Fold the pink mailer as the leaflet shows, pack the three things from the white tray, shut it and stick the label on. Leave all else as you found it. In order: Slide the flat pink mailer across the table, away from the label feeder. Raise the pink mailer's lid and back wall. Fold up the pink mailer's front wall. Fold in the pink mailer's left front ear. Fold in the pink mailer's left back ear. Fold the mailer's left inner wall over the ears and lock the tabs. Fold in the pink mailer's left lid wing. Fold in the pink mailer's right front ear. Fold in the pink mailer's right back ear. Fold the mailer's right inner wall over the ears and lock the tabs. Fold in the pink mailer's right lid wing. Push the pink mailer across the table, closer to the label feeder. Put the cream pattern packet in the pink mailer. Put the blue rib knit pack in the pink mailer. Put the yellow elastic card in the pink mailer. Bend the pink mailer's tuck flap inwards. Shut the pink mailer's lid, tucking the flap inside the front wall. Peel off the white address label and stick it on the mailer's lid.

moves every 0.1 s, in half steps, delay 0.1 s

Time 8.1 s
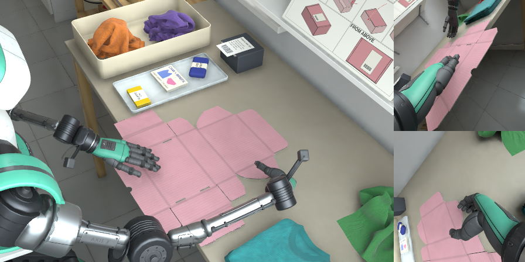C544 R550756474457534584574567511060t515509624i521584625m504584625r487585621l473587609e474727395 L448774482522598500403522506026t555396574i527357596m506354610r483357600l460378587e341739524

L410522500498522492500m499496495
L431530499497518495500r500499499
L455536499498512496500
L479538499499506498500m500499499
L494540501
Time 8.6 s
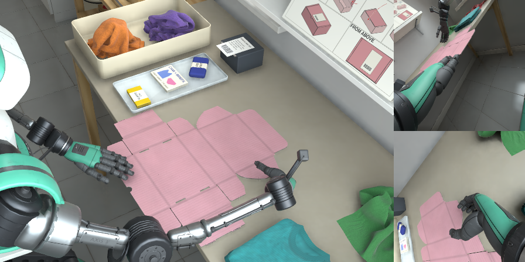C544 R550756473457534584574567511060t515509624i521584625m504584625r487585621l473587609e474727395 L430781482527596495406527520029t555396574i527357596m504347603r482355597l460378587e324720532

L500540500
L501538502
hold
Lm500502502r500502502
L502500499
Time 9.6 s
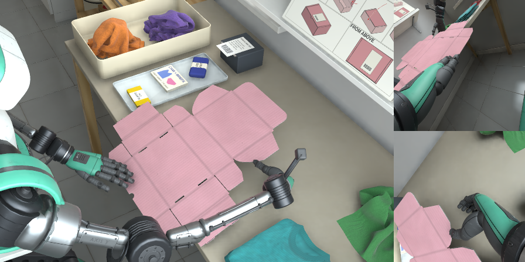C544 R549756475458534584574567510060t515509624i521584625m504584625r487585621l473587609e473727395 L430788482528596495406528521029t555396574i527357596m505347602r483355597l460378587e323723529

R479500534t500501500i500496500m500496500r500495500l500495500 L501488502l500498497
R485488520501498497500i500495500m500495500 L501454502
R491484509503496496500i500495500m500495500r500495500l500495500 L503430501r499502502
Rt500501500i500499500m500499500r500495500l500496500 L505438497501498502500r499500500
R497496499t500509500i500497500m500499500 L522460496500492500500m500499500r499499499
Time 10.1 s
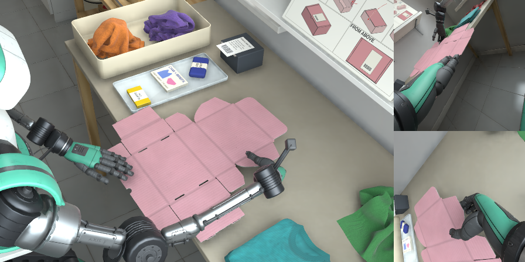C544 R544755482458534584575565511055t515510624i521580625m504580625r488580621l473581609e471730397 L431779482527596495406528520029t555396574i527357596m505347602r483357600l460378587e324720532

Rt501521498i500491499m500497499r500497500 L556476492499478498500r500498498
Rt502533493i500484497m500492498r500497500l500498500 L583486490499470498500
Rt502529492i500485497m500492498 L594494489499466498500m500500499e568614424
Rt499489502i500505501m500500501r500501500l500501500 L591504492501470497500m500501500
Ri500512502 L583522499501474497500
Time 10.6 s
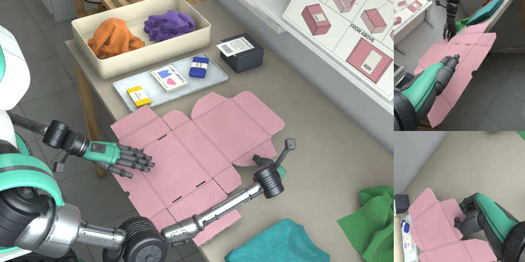C544 R544755482458534584575565511012t517542618i521565623m504572623r488575621l473577609e471730397 L448774480528596501404528499029t555396574i527357596m505347602r482355598l460378587e334737522

Ri500515502 L564538501502482499500
Ri500508501 L534542502
Rm500501500 L510542502
L498540501m500501501
Ri501498500 L498538501m500501502r500499499
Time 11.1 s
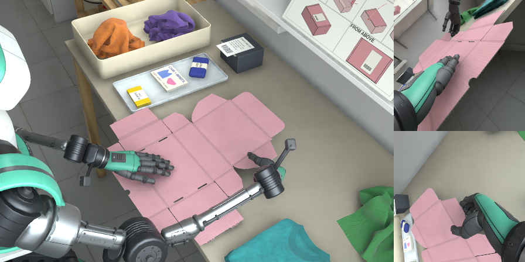C544 R544755482458534584575565511047t515517624i521583626m504577625r487577621l473579609e471730397 L459783480529595505405530490030t555396574i527356596m505345599r482354596l460378587e344748511

Ri501496500 L498528501499498503500m500501502
Ri501495500 Li500501502r500501501l500499499
Ri501494499 Li500504505m500504506l500500499
Ri500494499 Li500504506m500505507r500503503
R495492503501494497500i500494499 Lr500504504l500503502
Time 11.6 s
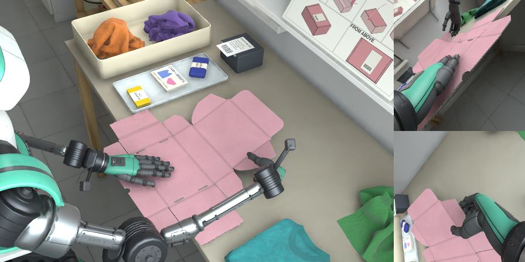C544 R544755482458534584575565511046t515517624i521580626m504577625r487577621l473579609e471730397 L459785480532594505406533489033t555396574i527354593m504342597r482352594l461377585e342749509

R478472510504484489500i500495499 Li500505506m500505507r500504504l499500498
R466460512508474485500i500495500 Lm500505506r500503503l499499497
R461462505511468481500i500494500 Li501505505m500505506r500504504l499499496
R464470495513466481500 Lr500503502l499499496
R466476489513468481500 Lr500504503l500499497
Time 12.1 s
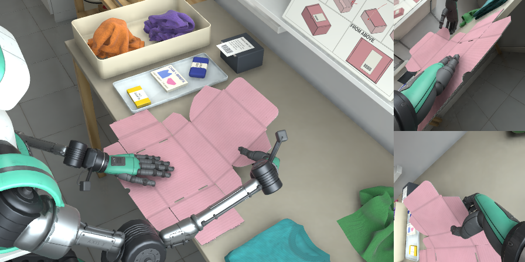C544 R537748482447534577578555529045t515517624i521578626m504577625r487577621l473579609e470731395 L460785480533594506406534490031t555396574i527355595m504344599r482354596l460378586e342749509

R466480485512468483500t500499500i500496499m500501500r500501500l500501500 Li501505505m500505506r500502500l500499500
R462482480511468481500 Li501505506m501506506r500502501l500499501
R461486478513470481500t500497500i500498499m500502500r500502500l500503500 Lr500501498
R459490477515472480500i500498500r500502500l500502500 L494516501
R459494477515472480500t500496500i500501500m500504500r500504500l500504500 Li500506507m500509509r500501499
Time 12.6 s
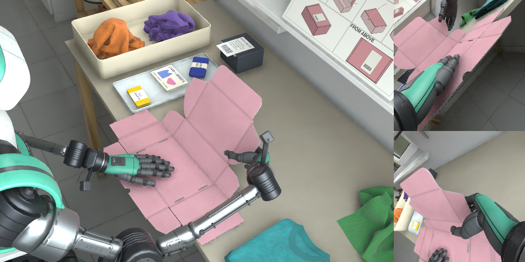C544 R527743477434537565575537555048t515515624i521578625m504578625r487579621l473581609e469734392 L460785480533594505406533489032t555396574i527355594m504344598r482353594l460376585e342749509

R458498476514472478500t500494500i500503501m500506500r500506500l500503500 Li500507508m500509509r500502501
R458500476513474476500t500495500i499504500l500503500 Lm500511511r500502502
R458502476511476473500l500503500 Lm500512512r500502503
R459506475510478469500t500497500i499501500m500503500r500503500l500504500e480516467 Li500508508m500511512r500502504
R461508474507480468500t500494500i500504500m500506500r500506500l500507499 Li500508509r500502504
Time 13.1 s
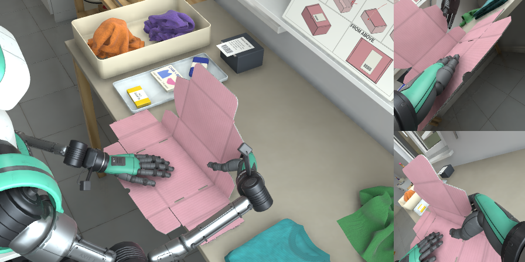C544 R518743471430545556567516572060t515510624i521586625m504584625r487585621l473585609e464739386 L460785480533594505406533489031t555396574i527355595m504345598r482355594l460377585e342749509

R465510472507482468500t500494500i500504500 Li500508509m500511512r500502504
R468512473505482469500i500503500 Lm500511512
R466514474503482468500t500496500i500501501m500503500r500503500l500502499 Lm500510511r500503504
R462514471500484467500t500493500i500505501m500508500r500507500l500505498 Li500507507m500511511
R462516471497486466500t500495500i500502501m500506500r500505500l500504498 Lm500512512r500503504
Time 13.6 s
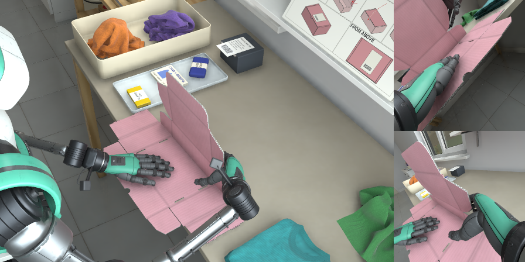C544 R508746463439564547555491583076t515503625i521595625m504592625r487591622l473592608e458743378 L460785480533594505406534489030t555396574i527356596m504345600r482355596l460377585e342748509

R468516473495486467500t500492500i500506500m500510500r500509500l500507497 Li500507507
R478516482495484467500t500489499i499508498m500514499r500508500l500509496 Li500508508m500512512r501503504
R492516488496482469500i499508497m500514498l499508496
R500516496497480470500m500507499r500506500 Lm500512513
R504518498497478470500i500501499m500498500
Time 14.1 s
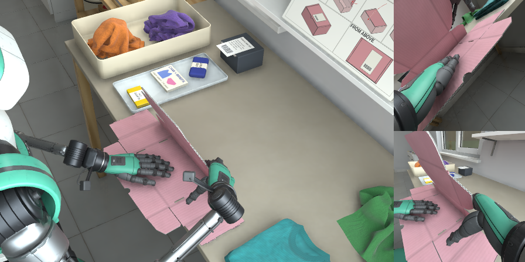C544 R503750457454580539541480589096t515489623i520608623m504609625r487603622l472602604e453745370 L460785480533594505406534489030t555396574i527357597m504346601r482355597l460377585e342748509

R505518497497476470500 Lm500512513
R506516499496474473500i501501499m500496501 Lm500512512
R505516502496472473500i501500500 Lm500511511
R505516502496472473500
R506514504494472474500i501500500
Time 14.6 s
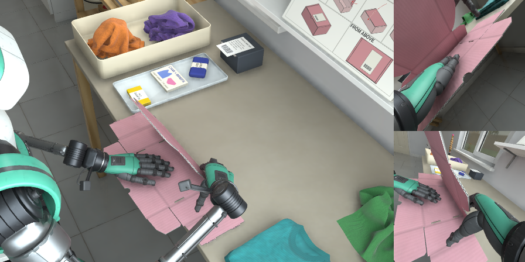C544 R505755457469591529515474596096t515488623i520607623m504607625r487607622l472604602e456743370 L460784480534594505407534489030t555396574i527357597m504346601r482355598l460377585e342748509

R507512506491472476500i501500500
R507510510489472476500 Lm500512511
R508508512487472477500i501499500 Li500507507
R510508511485474478500 Lm500512512r501502503
R510510511486476480500 Lm500512512
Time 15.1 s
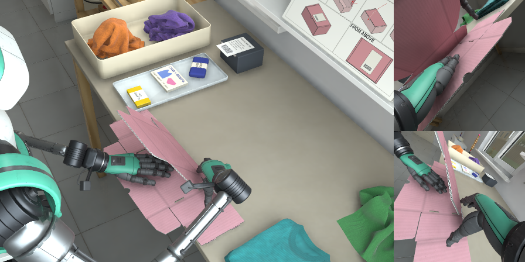C544 R507758458486598515482483597096t515488623i521605624m504606625r487607622l472604602e462739373 L460784480534594505407534489029t555396574i527357597m504346601r482355598l460377585e342748509

R506514508488482484500i501501500
R498520505 Lm500513512
R494524501i502502499 Lr500503504
R491518500i502501500 Lm500513513
R498508501495500504500 Li500506507r500504505
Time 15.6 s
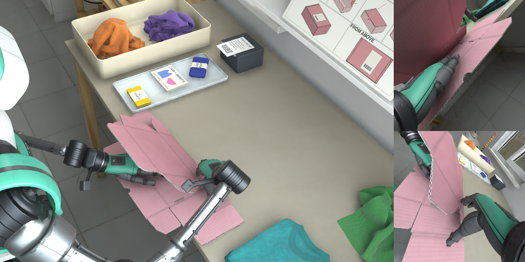C544 R508761459494600508472491595096t515488623i520607624m504606625r487607622l472604602e465737375 L460784480534594505407534489029t555396574i527357597m504346601r482355598l460377585e342748509

R511496504486504518500 Lr501506506
R520488504479508525500i503499500 Lr501502502
R521484501476514529500i502498501 Li500505506r501505505
R520484495475518527500 Lr500502502
R519484489476522524500 Lr500501500
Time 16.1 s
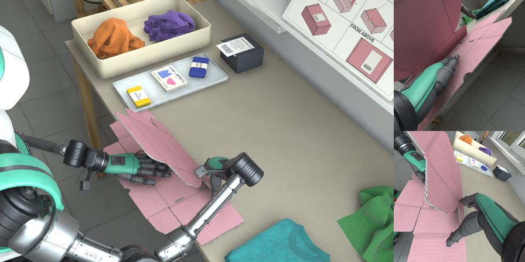C544 R510758459476597496480499598096t515488623i522606624m504606625r487607622l472604602e470732382 L460784480534594505407534489030t555396574i527357597m504346602r483355598l460377585e342748509

R518486487476524520500t500498499i500501499m500502499r500503499l500502498 Lm500513512
R516486488476528516500t500492496i500508496m500508496r500508495l501504497 Li500506506r500502501
R515486489475528514500t500487493i500513491m500511493r500510494l501510493 Li500505505m501514513r500502503
R514488487475528512500i500515490m500511493 Li500506505r500501502
R520488482475524512500t500501501i500501497m500498501r500498502l499504498 Li501505504
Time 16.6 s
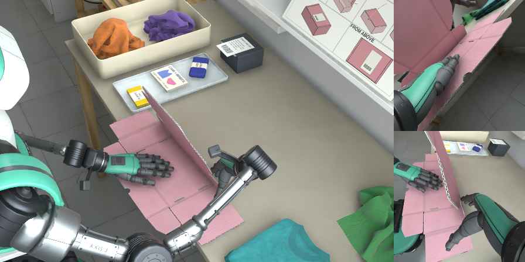C544 R514754455458590484501518598096t515479618i522616619m504615620r487615617l473609599e474727386 L460784480534594505407534489030t555396574i527357597m504346601r482355597l460377585e342748509

R535490470476516516500t500501501i500499498m500500501r500501500l499503498 Li500506505r500502502
R547484454482508517500t500495497i499502495m500504497r500506495l499506494
R552472436492504511500t501488491i499510488m500513490r500513490l499508493
R547464430502500499500t500486488i500515485m500510492r500515488l498510490 Li500505505
R527466445509496487500t499492492i500510491m500510491l498508491e508490450 Lm500515514
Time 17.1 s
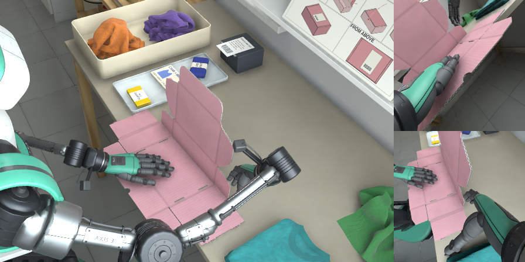C544 R523749444447581477509533594096t515471614i521624608m504623614r487623611l471618591e480718388 L460784480534594505407534489029t555396574i527357597m505346601r483355597l460377585e342748509

R507478468513490481500t500496495i500504500m500506495e498504444
R497490484514484478500t500498498i500499505l499503496e492512451 Li500504505
R496496491517476479500e491512467
R497500493517472481500i500498503 Lr500502503
R497500495518470483500 Li500506507
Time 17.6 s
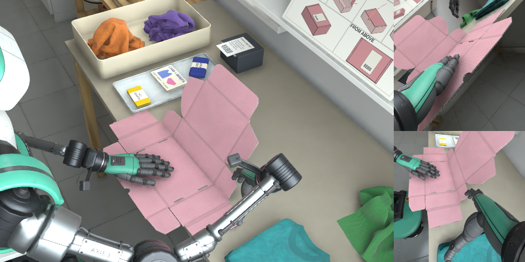C544 R525745437463591481503521598096t515464607i521631606m504631608r487631604l470623586e480719376 L460784480534594505407534489029t555396574i527357597m504346601r482355597l460377585e342749509

R498500496518468483500 Li500506506
R498502496517468483500 Li500505506r500502502
R498502496517468483500 Lr500501501
R496502497515466484500
R496502497515466484500 Li500505505m500515514r500502502
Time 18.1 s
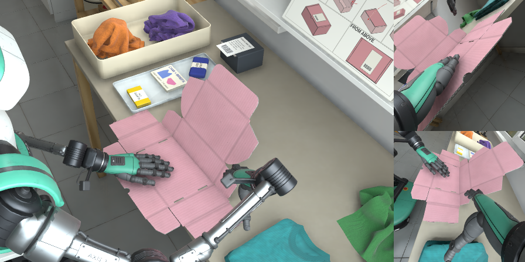C544 R525745436483598489477507597096t515464607i521630607m504631608r487631604l470624585e478721372 L460784480534594505407534489029t555396574i527357597m504346602r482355598l460377585e342749509

R496502495514466487500 Li500504504
R497504495514468487500
R496504495512472488500 Li500505505
R496504495509480491500
R485506505505486496500
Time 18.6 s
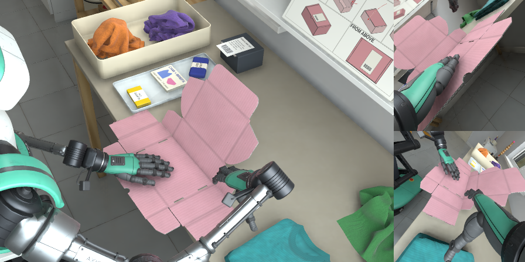C544 R524746435498600498451500587096t515464607i521630607m504631608r487631604l470624585e477722370 L460784480534594505407534490029t555396574i527357597m504346602r482355597l460377585e342749509

R461514525
R449518537
R466510527 Li500504504
hold
hold
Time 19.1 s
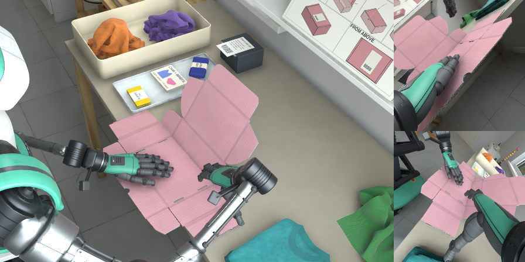C544 R516748440500600500445500584096t515464607i521630607m504631608r487631604l470624585e474726369 L460784480534594505407534490029t555396574i527357597m504346602r482355598l460377585e342749509

Lm501516515
Li500504505
hold
R503502501
R505502502 Li500504504
hold
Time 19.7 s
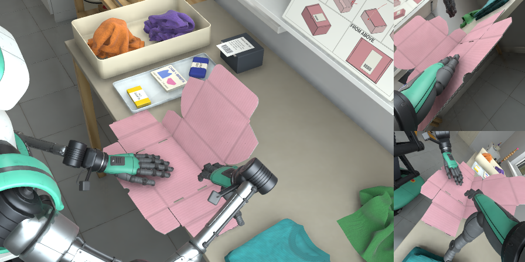C544 R516748440500600500445500584096t515464607i521630607m504631608r487631604l470624585e474726369 L460784480534594505407534490029t555396574i527357597m504347602r482355598l460377585e342749509

hold
hold
Lr500501501
R491506513
R467516542 Li500503504
R446526569
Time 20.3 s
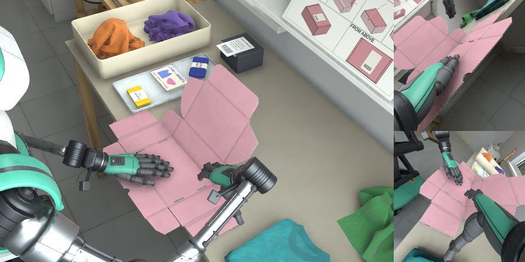C544 R515749442500600501446500584096t515464607i521630607m504631608r487631604l470624585e474726370 L460784480534594506407534490029t555396574i527357597m504347602r482355597l460377585e342749509

R444532579 Li500503503m500516515
R454532577
R459532572499500498500
R462534569 Lm500516515
R466536564496500497500
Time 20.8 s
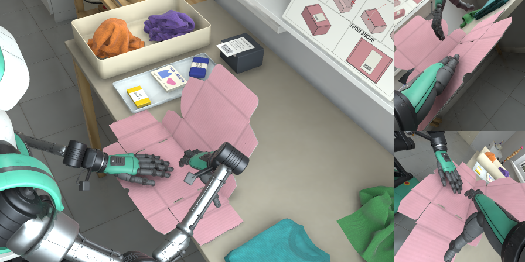C544 R502757461501600499446501584096t515464607i521630607m504631608r487631604l470624585e471731378 L460784480534594506407534490029t555396574i527357597m504346602r482355597l460377585e342749509

R474530552
R486516531
hold
hold
hold
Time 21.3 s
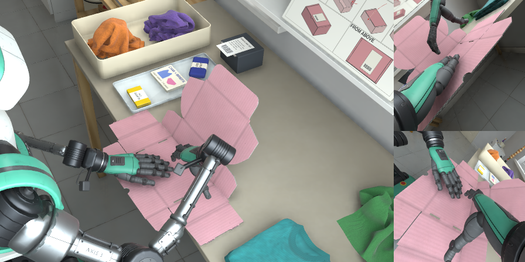C544 R498762470502600498446503584096t515464607i521630607m504631608r487631604l470624585e469733385 L460784480534594506407534490029t555396574i527357597m504346602r482355597l460377585e342749509

hold
R499508498 L496500502m500517515
R497516499 L491478500r499501502
R497522499 L473462495498502510500i499502503r500500501
R497522499 L451458490496506506500i500498498m500513510r500500499
